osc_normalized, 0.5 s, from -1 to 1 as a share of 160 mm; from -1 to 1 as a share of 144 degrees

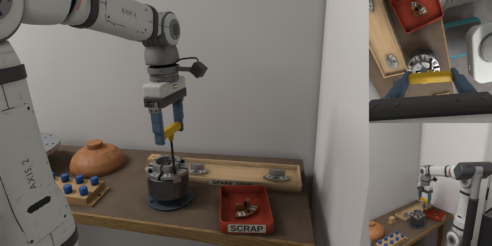R 396 -60 198, -1 -1 -100, -99 13 1, 81. Camera -198 -310 438, 89 32 -32, 31 -95 -8

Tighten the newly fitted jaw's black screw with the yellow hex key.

[-0.001, -0.018, -0.001, -0.003, 0.000, -0.410, -0.30]
